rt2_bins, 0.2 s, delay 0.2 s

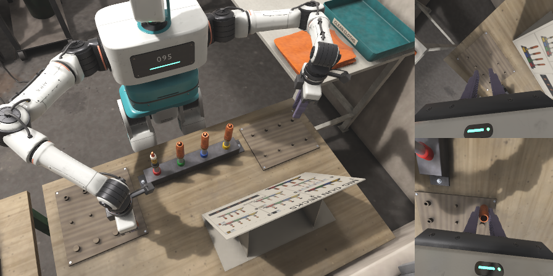R 514 -247 35, 0 0 -100, 100 -1 0, 26. L 380 395 168, 0 0 -100, 87 -48 0, 29. Base. Camera 831 -149 991, -47 22 -85, 37 93 3

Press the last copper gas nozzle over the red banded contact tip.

0 128 128 137 128 128 128 254 128 128 128 128 128 128 196 128 128 128
